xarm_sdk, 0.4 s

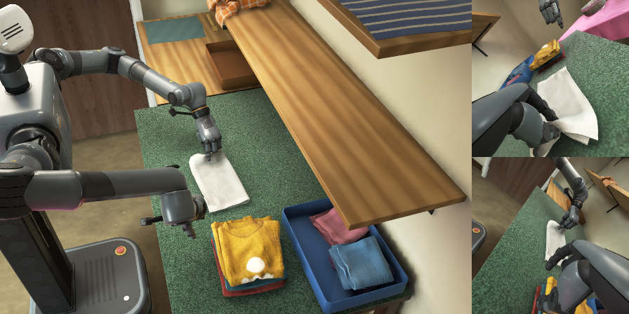R 423 -346 130, 13 -3 -99, 31 95 1, 28, tips 17 16 124, 26 77 125, 6 44 75, -13 41 66. L 551 8 44, 3 -14 -99, -22 96 -14, 0, tips 16 -36 124, 24 -54 126, 6 -44 65, -13 -41 58. Base. Camera 336 -1094 1070, 20 71 -68, 96 -29 -2
right.set_servo_cartesian([422.5, -345.6, 130.0, 179.4, 7.5, 161.9])
right.set_gripper_position(245)
right.move_thumb(16.6, 15.9, 123.6)
right.move_index(26.2, 76.6, 124.8)
right.move_middle(5.6, 43.5, 74.6)
right.move_ring(-13.1, 40.6, 66.3)
left.set_servo_cartesian([551.2, 8.4, 43.5, -171.9, 0.0, -167.1])
left.set_gripper_position(0)
left.move_thumb(15.7, -35.9, 124.0)
left.move_index(24.0, -53.8, 125.9)
left.move_middle(5.6, -44.0, 65.2)
left.move_ring(-13.3, -40.9, 58.3)
base.move(0.0, 0.0, 0.0)

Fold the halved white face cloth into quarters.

right.set_servo_cartesian([422.6, -345.6, 129.9, 179.4, 7.5, 161.9])
right.set_gripper_position(246)
right.move_thumb(16.7, 15.6, 123.6)
right.move_index(26.4, 76.7, 124.7)
right.move_middle(5.6, 43.3, 74.4)
right.move_ring(-13.5, 40.6, 65.9)
left.set_servo_cartesian([552.8, -10.7, 66.8, -171.8, 0.1, -167.1])
left.set_gripper_position(1)
left.move_thumb(18.3, -54.0, 117.5)
left.move_index(22.2, -33.6, 117.4)
left.move_middle(5.6, -45.0, 63.2)
left.move_ring(-13.3, -41.9, 56.3)
base.move(0.1, 0.0, 0.0)
